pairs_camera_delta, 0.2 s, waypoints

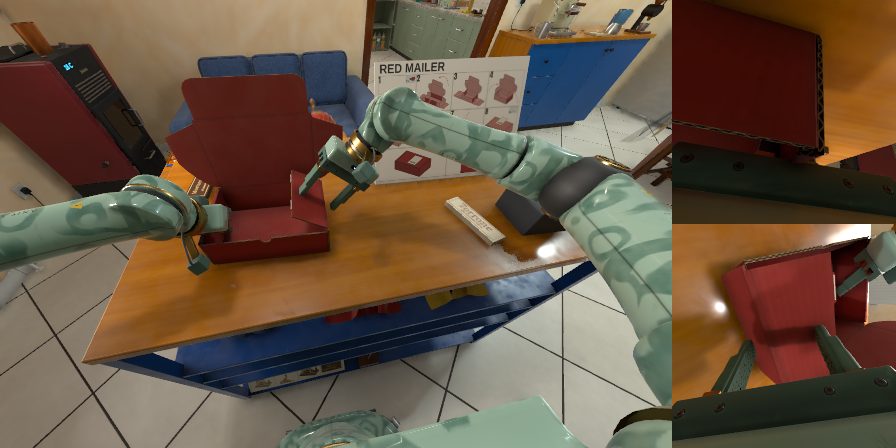R -34 -58 486, -62 58 53, -77 -34 -54, 71. L -267 9 515, -7 14 99, -99 11 -9, 9. Base. Head -11 49. Camera 418, 0 -66 -75

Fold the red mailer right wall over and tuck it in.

R: position x=-11 y=+6 z=+6 rotation rx=+3.6 ry=+5.0 rz=-2.5 grip=+1 | L: position x=+0 y=+5 z=+7 rotation rx=+1.5 ry=-0.3 rz=-0.1 grip=-9 | base forward=+0 left=+0 turn_left=+0.0
